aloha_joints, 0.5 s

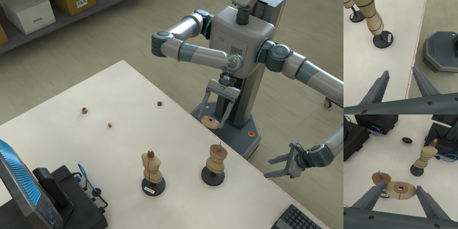R joints 106 -7 -81 97 -111 99 92, 573 198 1051, 60 8 -80, 14 -99 1, 91. L joints 80 88 -85 101 -59 72 -70, 487 489 852, 13 -54 -83, -97 -24 0, 67. Torso joints 584. Base. Camera 1288 579 2048, -49 -41 -77, -65 76 0
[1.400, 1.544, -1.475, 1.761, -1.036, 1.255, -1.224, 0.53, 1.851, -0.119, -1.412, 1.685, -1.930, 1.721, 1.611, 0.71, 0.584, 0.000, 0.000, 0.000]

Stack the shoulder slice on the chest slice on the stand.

[1.401, 1.543, -1.475, 1.763, -1.037, 1.256, -1.221, 0.53, 1.936, -0.278, -1.461, 1.469, -1.874, 1.673, 1.642, 0.61, 0.584, 0.000, 0.000, 0.000]
